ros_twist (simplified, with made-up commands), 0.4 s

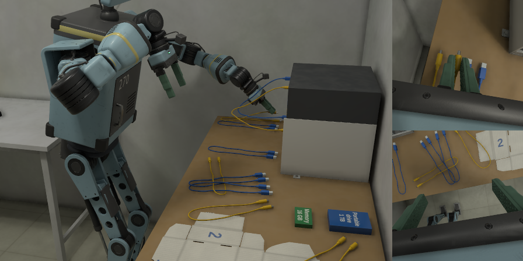R 372 -300 1215, 39 0 -92, 0 -100 0, 110. L 618 365 919, 71 0 -70, -1 -100 0, 10. Base. Camera 750 -1577 1632, -22 89 -39, 97 24 -2

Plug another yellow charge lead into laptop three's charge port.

right_twist: {linear: {x: 0.000, y: 0.000, z: 0.000}, angular: {x: 0.00, y: 0.00, z: 0.00}}
right_gripper: {position: 0.110}
left_twist: {linear: {x: -0.053, y: -0.028, z: 0.207}, angular: {x: -0.02, y: 0.01, z: 0.00}}
left_gripper: {position: 0.000}
cmd_vel: {linear: {x: 0.000, y: 0.000}, angular: {z: 0.000}}
